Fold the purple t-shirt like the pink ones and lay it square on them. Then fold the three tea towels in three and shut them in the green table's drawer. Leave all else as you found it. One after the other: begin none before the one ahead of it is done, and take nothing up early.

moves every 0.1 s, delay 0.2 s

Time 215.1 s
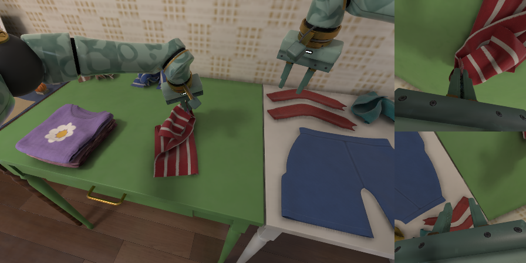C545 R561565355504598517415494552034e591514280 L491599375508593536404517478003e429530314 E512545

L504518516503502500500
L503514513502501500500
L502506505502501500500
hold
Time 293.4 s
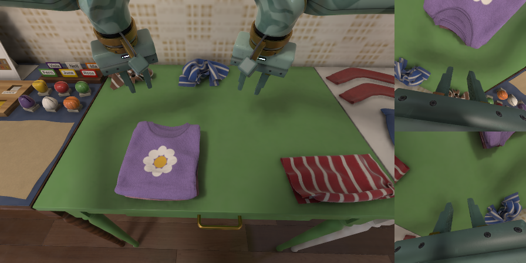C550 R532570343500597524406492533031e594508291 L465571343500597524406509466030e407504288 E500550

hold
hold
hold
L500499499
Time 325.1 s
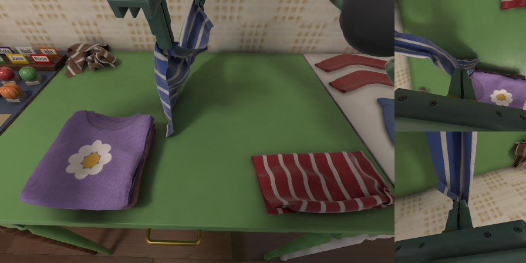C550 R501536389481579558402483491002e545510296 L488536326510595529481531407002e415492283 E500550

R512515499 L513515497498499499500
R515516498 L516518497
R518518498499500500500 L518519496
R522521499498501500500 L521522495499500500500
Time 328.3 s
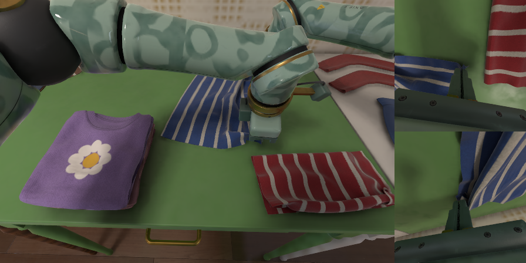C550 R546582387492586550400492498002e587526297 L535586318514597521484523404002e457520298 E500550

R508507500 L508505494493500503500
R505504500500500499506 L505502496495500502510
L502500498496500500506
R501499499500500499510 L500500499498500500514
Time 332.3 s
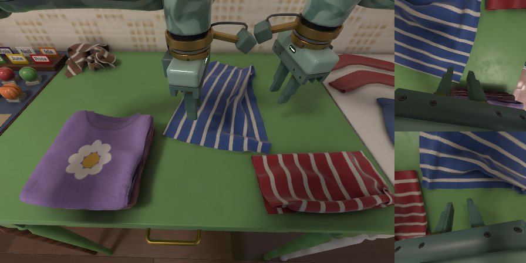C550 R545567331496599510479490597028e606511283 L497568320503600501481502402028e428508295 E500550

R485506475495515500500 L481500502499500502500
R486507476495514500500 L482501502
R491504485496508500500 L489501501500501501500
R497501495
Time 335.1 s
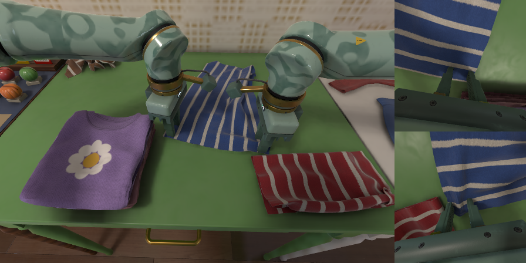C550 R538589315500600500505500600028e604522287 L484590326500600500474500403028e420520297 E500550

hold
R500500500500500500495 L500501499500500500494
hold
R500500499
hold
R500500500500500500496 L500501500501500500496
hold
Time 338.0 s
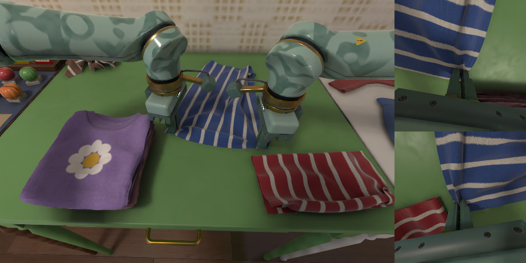C550 R538589315500600500505500600002e604522287 L484590326500600500474500403004e420520297 E500550

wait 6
R500501501
hold
R500501500
hold
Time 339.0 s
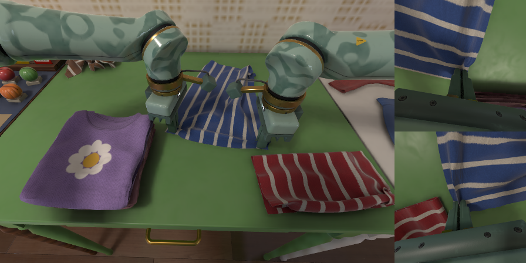C550 R538589315500600500505500600002e604522287 L484590326500600500474500403002e420520297 E500550

hold
R501489506500500501500 L500489502500498499500
R502476512501499502500 L499476505501497498500
R502468513501499503500 L499467506501497497500
R501467513502500502500 L499466505501496497500
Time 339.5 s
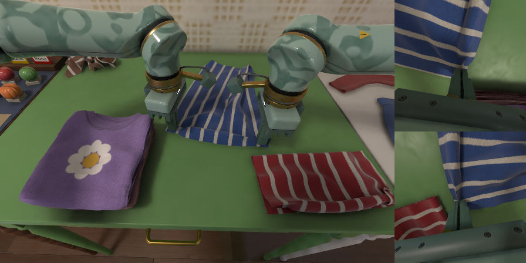C550 R538585316499600500505500600002e605521287 L484587327501600501476501403002e420519296 E500550

R501467514502499502500 L500466506502496498500
R501465514502499502500 L500465507502496498500
R501462515503499501500 L500462508502496498500
R500461517503499501500 L499461509503495499500
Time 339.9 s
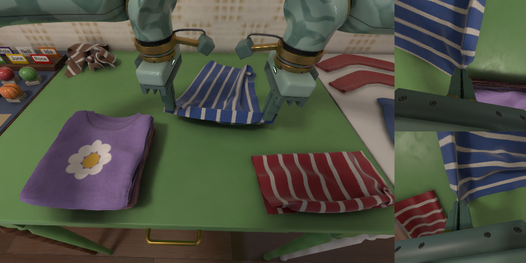C550 R539571323495600503504497600002e605515285 L484572330505600503481504402002e418512294 E500550

R499459518504499501500 L499459510503495499500
R499456519505499501500 L499456511504495498500
R499456518505499501500 L498456510504495498500
R498456516504498501500 L498456509504495499500
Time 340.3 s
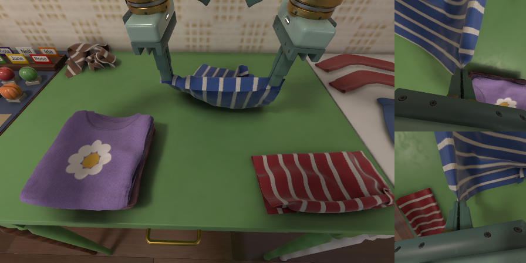C550 R539553331493599508502492600002e602507284 L484554335507599508489508401002e419504291 E500550

R498456512503499501500 L499456507503496499500
R499457507503500501500 L499458505502496499500
R499460502 L499460501501497499500
R498461499 L499461497
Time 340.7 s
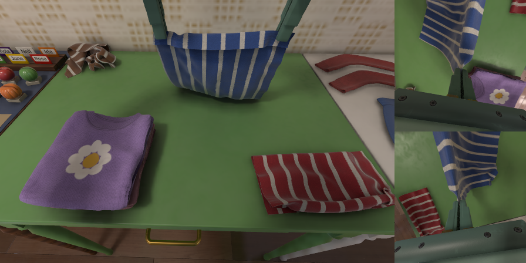C550 R538534337491599513501487599002e596498282 L483535339508599513496513401002e422495287 E500550

R498462496 L498462493500499499500
R498462493500500501500 L497463491
R497463490 L498464488500499499500
R498464488 L498464486
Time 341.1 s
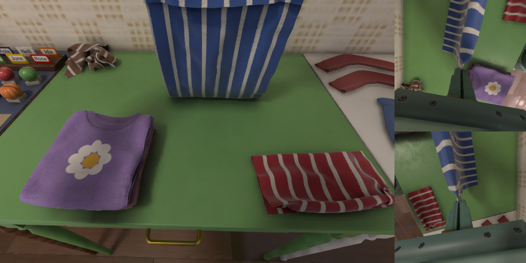C550 R538517337491599514501486599002e589489279 L482518338510599514499514401002e427487283 E500550

R498465485 L497465483500499500500
R497465482 L498466481500499500500
R497466479 L498467478
R497469478500499501500 L498469477
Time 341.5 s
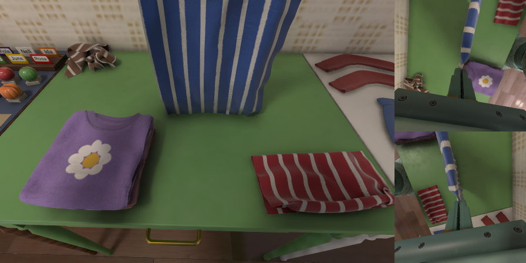C550 R537501331490599514501486599002e584481274 L481502331510599514500514401002e431480276 E500550

R498481485 L498481485
R499494495500500500500 L500494494
hold
hold
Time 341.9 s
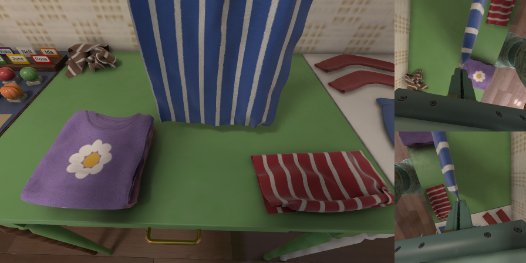C550 R536490324489598514501486599002e580475269 L480492324510598514500514401002e433474270 E500550

hold
hold
R501499499
R501499498
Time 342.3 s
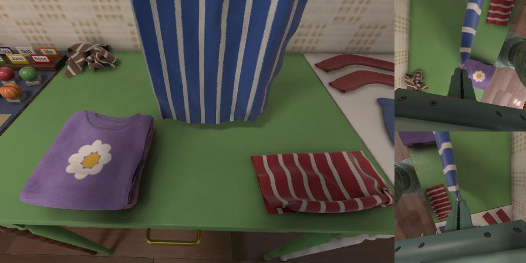C550 R536491324490599514501486599002e580475269 L480492324510599514500514401002e433474270 E500550

L499499499
hold
hold
hold
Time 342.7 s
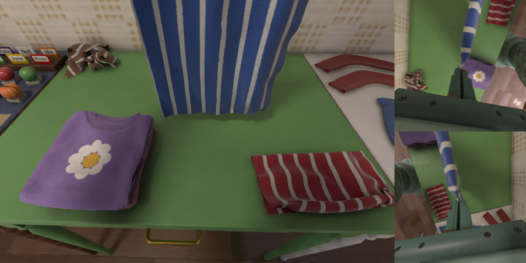C550 R536490324490598514501486599002e580475268 L480492324510599514500514401002e433474270 E500550

hold
B500498500
B500491500
B501479500
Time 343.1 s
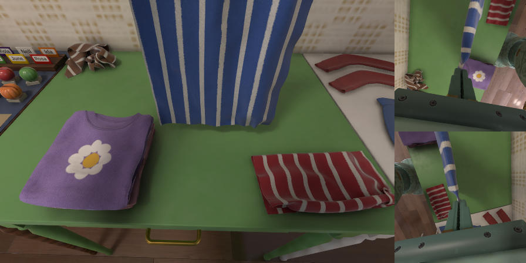C550 R536490324490599514501486599002e580475268 L480492324510599514500514401002e433474270 E500550

B502466499
B502455499
B503448499
R501499499 B503443500
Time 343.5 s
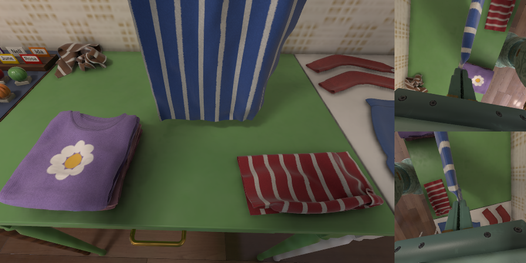C550 R536490324490599514501486599002e578475268 L480492324510598514500514401002e431474270 E500550

B503441500
B503442500
B503446499
B502452499
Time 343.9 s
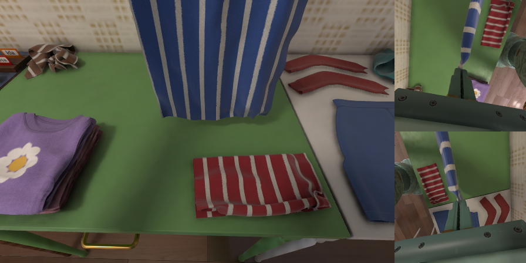C550 R536490324490599514501486599002e577475268 L480492324510599514500514401002e429474270 E500550

B501461499
B501472500
B501485500
L497500499500499499500
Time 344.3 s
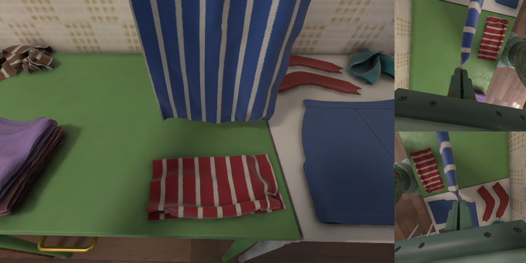C550 R536490324489598514501486599002e578475268 L480492324510599514500514401002e431474270 E500550

hold
L499499499
hold
hold
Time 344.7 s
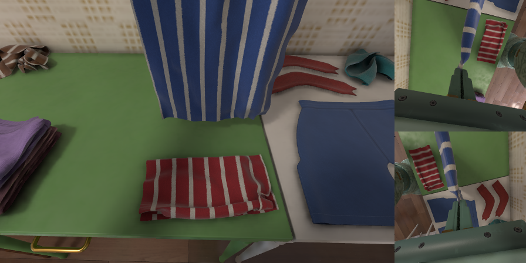C550 R536490324490599514501486599002e580475268 L480492324510598514501514401002e433474270 E500550

hold
hold
hold
hold
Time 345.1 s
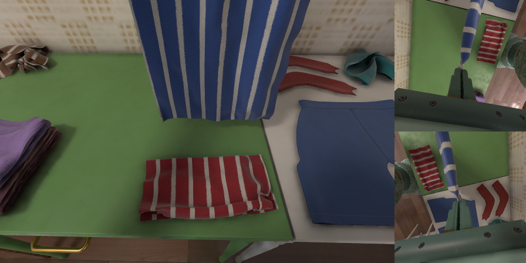C550 R536490324490599514501486599002e580475268 L480492324510599514501514401002e433474270 E500550

hold
hold
hold
hold
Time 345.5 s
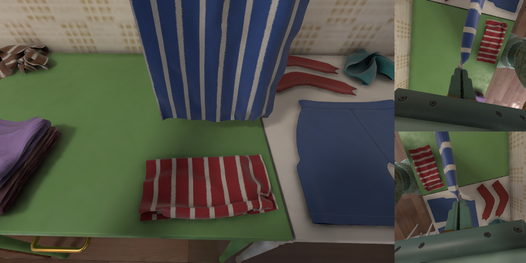C550 R536490324490599514501486599002e580475268 L480492324510599514501514401002e433474270 E500550

hold
hold
hold
hold
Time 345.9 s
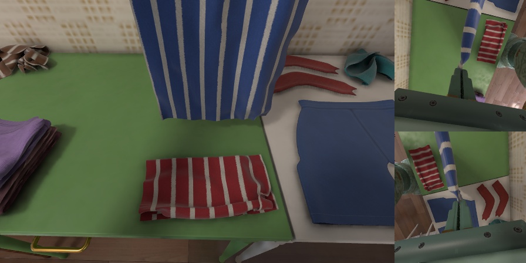C550 R536490324490599514501486599002e580475268 L480492324510599514501514401002e433474270 E500550

hold
hold
hold
hold
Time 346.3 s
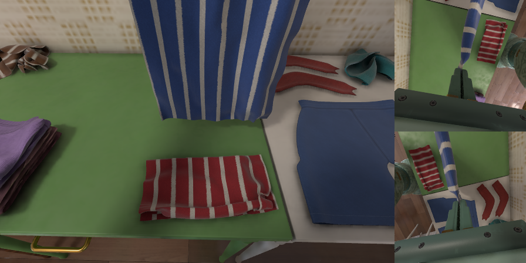C550 R536490324490599514501486599002e580475268 L480492324510599514501514401002e433474270 E500550

R496500487 L496500487
R493500476499500500500 L492500475499500500500
R492499472 L491499471498500500500
R493501475498500500500 L492500474
R495503480 L494502479498500500500e482504499
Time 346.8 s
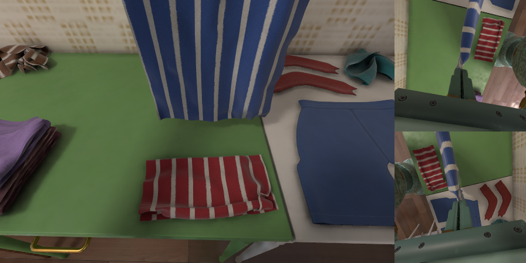C550 R534491317490599513501487599002e583474267 L478492317510599513501513401002e428473268 E500550

R495502483 L495503482e485505501
R496502485499499500500 L496503485e489503499
R498503487e506504502 L497503487
R500505490e507506505 L499504490
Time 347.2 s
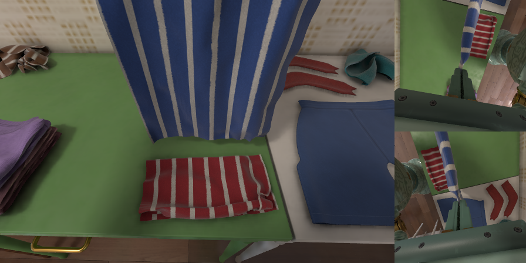C550 R531492309490599511501488599002e586474264 L476493309511599511501511401002e420474266 E500550

R500507493e507507505 L500506493e494505505
R500508495 L500508495e494508508
R500508497 L499508497e494508508
R500508500 L500508500
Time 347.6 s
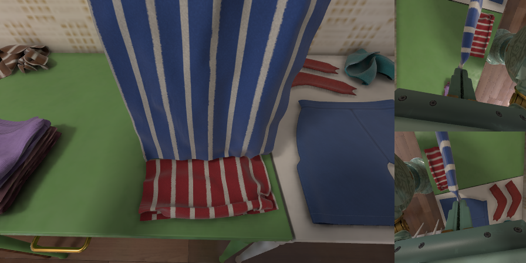C550 R531494305490599511500489599002e589476265 L476495305511599511501511401002e416476266 E500550

R500508502 L500508502
R500509506 L500509506
R500509508501500500500 L500508509
R500509510 L500509510501499500500
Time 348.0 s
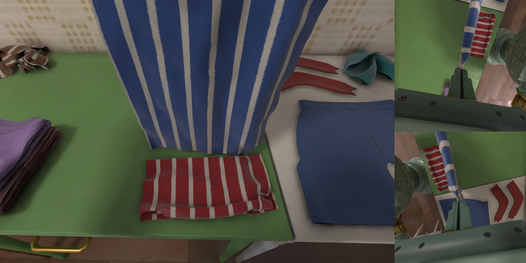C550 R531498306489599511500489599002e592479267 L475500305511599511501511401002e414479269 E500550

R500509512502500500500 L500509511502499500500
R500510514502500500500 L500510514502500500500
R500511517502500500500 L500511517502500500500
R500512520503500500500 L500513520503500500500
